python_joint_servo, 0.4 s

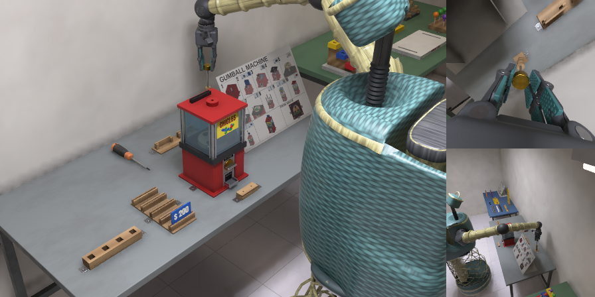R joints 118 31 35 63 -48 -71 -111, 942 -408 222, 0 0 -100, 84 55 0, 29. Torso joints 596. Base. Camera -442 1127 1191, 54 -64 -55, -76 -65 0
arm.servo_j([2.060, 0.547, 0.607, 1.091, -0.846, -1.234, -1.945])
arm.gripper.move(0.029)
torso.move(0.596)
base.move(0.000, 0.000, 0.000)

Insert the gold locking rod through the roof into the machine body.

arm.servo_j([2.086, 0.544, 0.605, 1.087, -0.836, -1.261, -1.949])
arm.gripper.move(0.000)
